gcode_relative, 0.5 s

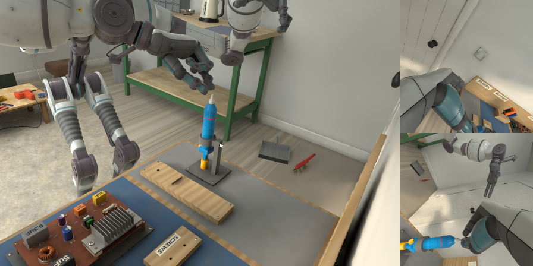R 742 43 251, 69 28 -66, -15 96 25, 0, tips 21 46 153, 25 71 156, 9 55 79. L 667 301 401, 36 -84 -40, -83 -48 27, 119, tips 21 14 152, 30 -130 154, 6 -130 154. Camera 1217 -395 488, -64 58 -50, 64 77 8

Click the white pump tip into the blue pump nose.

T1 G91 G1 X-48.1 Y-20.0 Z59.7 A0.0 B0.0 C0.0 S23.8
T1 M100 (thumb) 0.1 -18.5 0.0
T1 M100 (index) -3.5 16.5 -0.9
T1 M100 (middle) 0.1 -1.1 11.3
T2 G91 G1 X0.0 Y-0.1 Z0.0
